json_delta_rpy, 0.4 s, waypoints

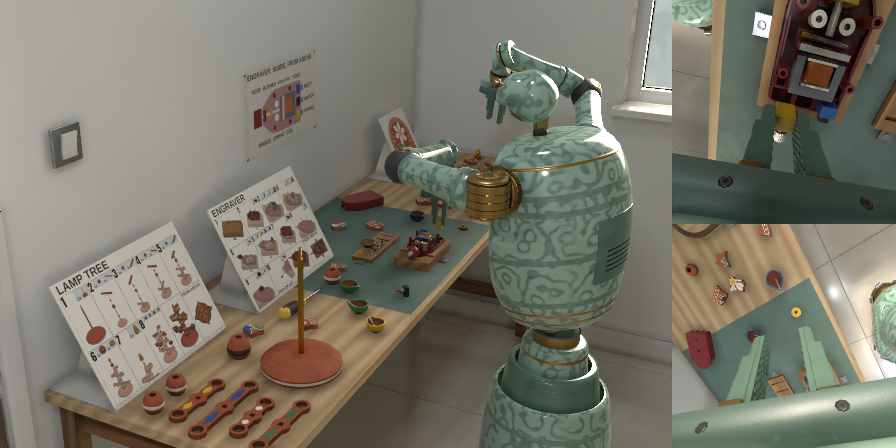R 456 -334 379, 20 -17 -97, -98 1 -20, 29. L 471 -95 102, -1 -1 -100, 96 28 -1, 17. Base. Camera -973 1906 1079, 63 -68 -38, -73 -68 1

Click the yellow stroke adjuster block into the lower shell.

{"right": {"position": {"x": -0.1, "y": 0.1, "z": 0.1}}, "left": {"position": {"x": -0.8, "y": -0.4, "z": -7.8}, "rotation": {"roll": 0.0, "pitch": 0.0, "yaw": -0.5}, "grip": 0.09}, "base": {"forward": 0.0, "left": -0.2, "turn_left": 0.0}}
